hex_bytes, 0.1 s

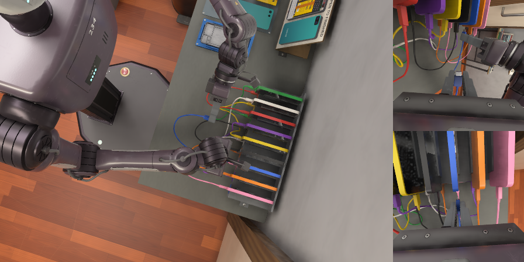R 80 1232 38, 20 98 -7, -30 0 -95, 7. L 45 1173 168, -25 57 -78, -17 -82 -55, 16. Base. Camera 1334, 0 99 10, 100 0 0

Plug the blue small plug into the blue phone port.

8457FA810800800800FFF800800800800800800FFF800800800
